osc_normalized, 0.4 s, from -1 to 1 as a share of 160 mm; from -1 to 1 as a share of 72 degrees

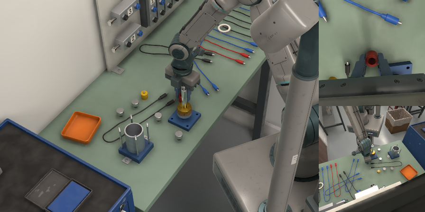R 484 188 22, 0 0 -100, -85 -53 0, 27. Base. Camera -678 629 1336, 65 -20 -74, -34 -94 -5

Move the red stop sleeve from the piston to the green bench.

[0.000, 0.001, -0.004, 0.001, -0.001, -0.002, -0.10, 0.000, 0.000, 0.000]
